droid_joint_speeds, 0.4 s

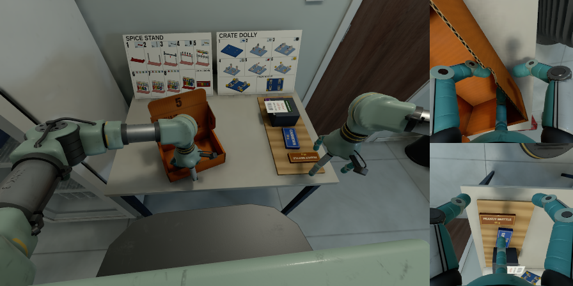R joints 81 76 -100 119 105 -89 11, 369 -403 140, 0 0 -100, 51 86 0, 107, tips 0 -61 146, 53 30 147, -53 31 147. L joints 68 20 -98 96 95 -93 124, 445 49 38, 0 0 -100, -96 -29 1, 38, tips 0 27 133, 23 -13 133, -23 -14 133. Torso joints 497. Base. Head -6 54. Camera 99 -10 683, 58 -6 -81, -10 -99 0

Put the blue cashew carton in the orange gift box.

[0.00, 0.00, 0.00, 0.00, 0.00, 0.00, 0.00, 0.25, 0.000, 0.000, 0.000, 0.000, 0.000, 0.000, 0.000, 0.000, 0.000, 0.27, 0.07, 0.01, 0.27, 0.27, -0.14, 0.12, 0.74, 0.000, 0.000, 0.000, 0.000, 0.000, 0.000, 0.000, 0.000, 0.000, 0.000, 0.000, 0.000, 0.000, 0.00, 0.00]
